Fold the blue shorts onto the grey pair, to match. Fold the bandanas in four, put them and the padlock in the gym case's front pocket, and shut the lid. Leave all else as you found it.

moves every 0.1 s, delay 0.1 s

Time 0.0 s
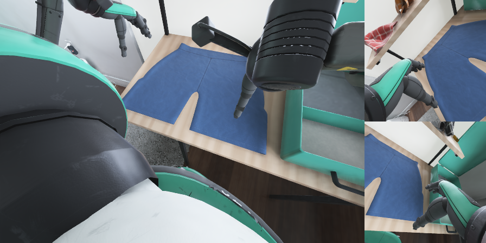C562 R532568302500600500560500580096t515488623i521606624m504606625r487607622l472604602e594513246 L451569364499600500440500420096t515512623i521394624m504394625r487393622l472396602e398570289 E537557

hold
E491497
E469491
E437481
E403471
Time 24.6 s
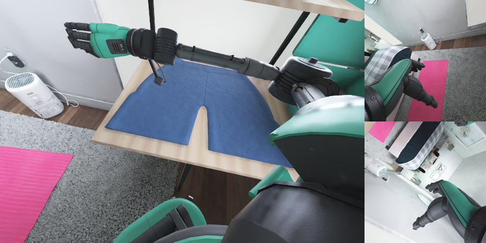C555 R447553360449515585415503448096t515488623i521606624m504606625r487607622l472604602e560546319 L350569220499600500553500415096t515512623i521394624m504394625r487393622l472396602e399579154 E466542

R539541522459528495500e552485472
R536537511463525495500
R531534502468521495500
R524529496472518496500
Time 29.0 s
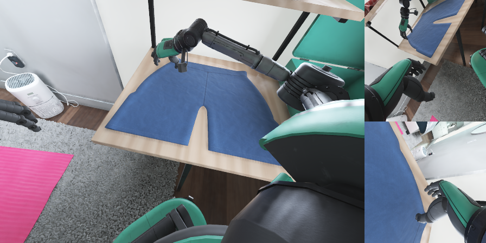C555 R491588389510587549402500520068t515509625i521594626m504590625r488590622l472592608e566547315 L410573286500600500430499429068t515491625i521406626m504410625r488410621l472408608e376570197 E466542

R500507515t500506500i501500500l500498501 L525510525499519500500t500493500i500499500r500502500l500502501
R500507516t500501500i501500500m500498500r500498500l500498500 L524511524500519500500t500499500i501500500m500502500r500502500l500502500
R500506516t500502500i500496500m500497500r500497500l500497500 L524511523500519500500t500499500i500505500m500503500r500504500l500503500
R499506516i500496500 L524511523499519500500i500504500
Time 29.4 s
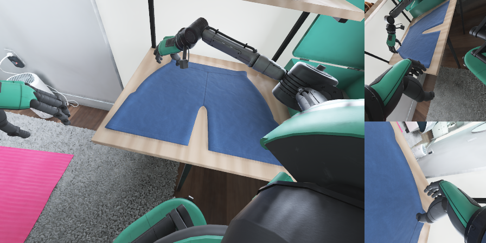C555 R493589396510587549402500520064t515510625i521591626m504587625r488587622l472589609e564548316 L421576296500600500413500450064t515490625i521408626m504413625r488412621l472411609e380571212 E466542

R500506516t500502500i500496500m500497500r500497500l500500499 L524511523499519500500t500499500i500504500m500503500r500503500l500500499
R499507516498500500500i500496500l499502499 L524512523500519499500i500501500m500501500l499499499
R500507517t500505500i500498500r500497500l499500498 L524513523500519499500t500492500i500504500m500502500r500503500l499500498
R500507519t500501500m500498500l499506498 L523515523500519500500t500499500i500501500m500502500l499494498
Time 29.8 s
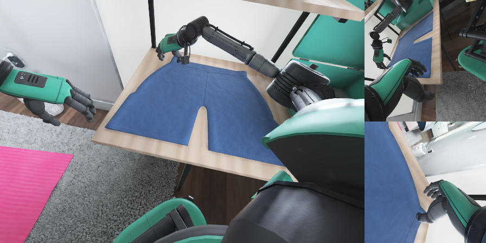C555 R494590403510587549402500520059t515511624i521586626m504584625r488584622l474583611e560549318 L432579305500600500403500476060t515490624i521414626m504416625r488416621l473417611e385570226 E466542

R502507521498499500500t500502500i500496500m500496500r500497500l499502498 L522518523500518500500t500497500i500504500m500504500r500503500l500497498e529483547
R502506523t500501500l500498499 L520523521499518500500i500504500l500502499e525478544
R502506523498500501500t500502500i500496500m500497500r500498500l500495500 L517525520499517500500t500498500i500504500m500503500r500502500l500505500e525476541
R501507520497500500500t500504500 L513523517500514500500t500497500i500501500m500501500l500504500e528481536
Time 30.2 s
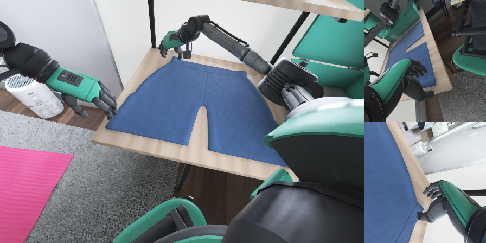C555 R496590411509588547402500520053t515513624i521582626m504580625r488581622l472585609e554549320 L442585313500600500400500503052t515486625i521418626m504419625r488419621l473415609e392565239 E466542

R500506516t501510499i500496500m500497500 L510518514501510500500t500491499i500504500m500503500
R498506509t500501500i500498500m500499500l500499500 L506512509500507500500t500499500i500501500m500501500
R498505504499500500500t500498500 L502508505t500502500i500501500
L499504503500501500500
